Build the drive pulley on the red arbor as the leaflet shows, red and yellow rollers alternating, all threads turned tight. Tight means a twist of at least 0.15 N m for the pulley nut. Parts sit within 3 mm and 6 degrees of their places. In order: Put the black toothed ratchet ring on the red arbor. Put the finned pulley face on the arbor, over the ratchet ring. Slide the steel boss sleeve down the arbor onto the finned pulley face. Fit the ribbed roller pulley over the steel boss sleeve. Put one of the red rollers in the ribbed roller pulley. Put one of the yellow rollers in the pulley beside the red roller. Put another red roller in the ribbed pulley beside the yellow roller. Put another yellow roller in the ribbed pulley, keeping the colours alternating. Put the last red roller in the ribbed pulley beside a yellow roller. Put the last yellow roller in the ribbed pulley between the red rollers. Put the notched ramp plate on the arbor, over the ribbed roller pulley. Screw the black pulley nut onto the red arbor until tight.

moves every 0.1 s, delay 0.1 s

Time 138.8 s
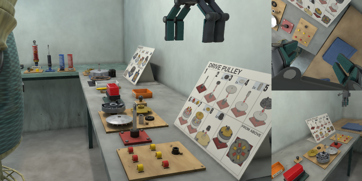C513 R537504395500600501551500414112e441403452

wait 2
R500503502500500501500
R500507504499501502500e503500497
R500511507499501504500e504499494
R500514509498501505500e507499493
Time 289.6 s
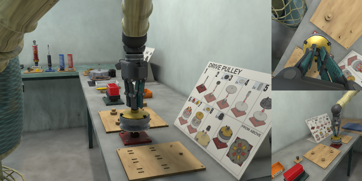C513 R503559464500600501592500540015e502445358

R500500501500553499500
R500500501500554499500e489477514
R500500501500554499500
R500499501500555499500
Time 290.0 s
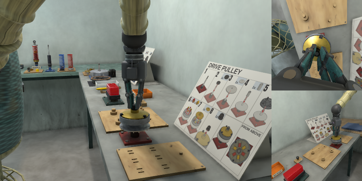C513 R503559464500600500592500461015e497436363

R500499501500555499500e483473520
R500499501500555499500
R500499501501556499500e479470527
R500499501500552499500
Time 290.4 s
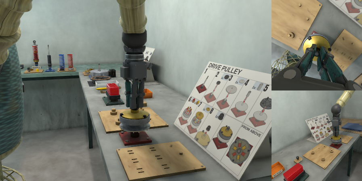C513 R503559464500600501532501405015e489424373

R500499501500543499500e481476526
R500499501500536499500
R500499501500531500500e485484520
R500498501500529500500
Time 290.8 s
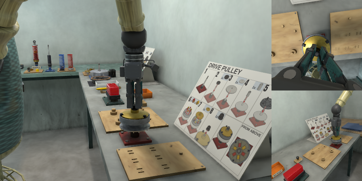C513 R503559464500600501476500403015e481415383

R500498501500527499500e486487519
R500498501500524499500
R500498501500519500500
R500499501500512500500
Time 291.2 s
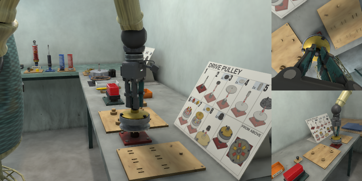C513 R503559464500600500445500417016e476410390

hold
hold
R500499501500501500513
hold
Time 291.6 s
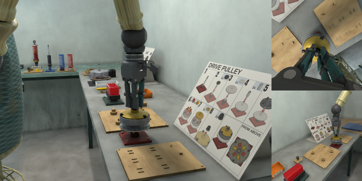C513 R503559464500600500441500419017e476410392

hold
hold
R500499499500500500540
R500495500500500500540
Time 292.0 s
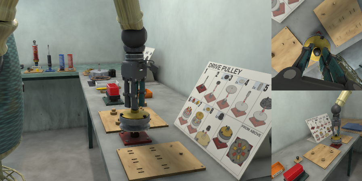C513 R503559464500600500441500420053e475409391

R499489500500500500540
R499479500500500500525e491497482
R500471500
R500464499
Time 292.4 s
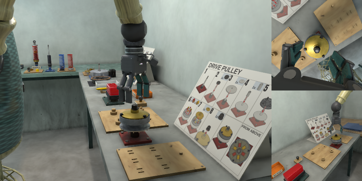C513 R503549464500600500441501420090e471408385

R500461500e482494475
R500463501e485497477
R500470500e488497483
R500480500
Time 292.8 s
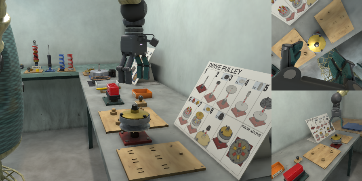C513 R503535463500600500441501420090e464406375

R500487501
hold
R500499500
hold
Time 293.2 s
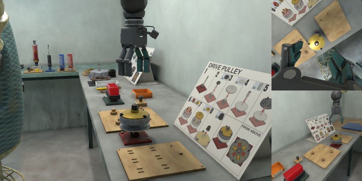C513 R503532464500600500441500419090e463405374

hold
hold
hold
hold
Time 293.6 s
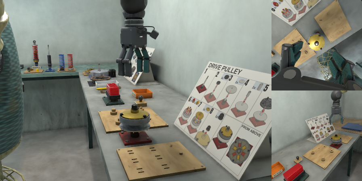C513 R503532464500600500441500420090e463405374

hold
hold
hold
hold
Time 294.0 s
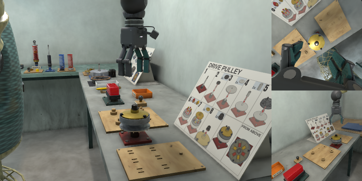C513 R503532464500600500441500420090e463405374

done
